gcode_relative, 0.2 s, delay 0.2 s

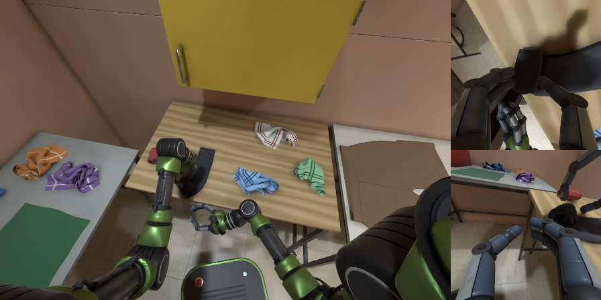R 367 80 800, 48 85 -21, 87 -42 26, 14, tips 0 -16 145, 12 15 147, -12 15 147. L 507 105 837, -17 23 -96, 56 -78 -28, 37, tips 0 28 146, 12 -26 147, -12 -26 147. Base. Head -9 54. Camera 105 -12 1595, 57 -9 -81, -15 -99 0

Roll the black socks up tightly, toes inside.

T2 G91 G1 X-2.5 Y3.2 Z-1.7 A-3.1 B-2.3 C0.1 S51.4
T2 M100 (thumb) 0.0 2.7 0.0
T2 M100 (index) 0.0 -3.7 0.1
T2 M100 (middle) 0.0 -2.6 0.0
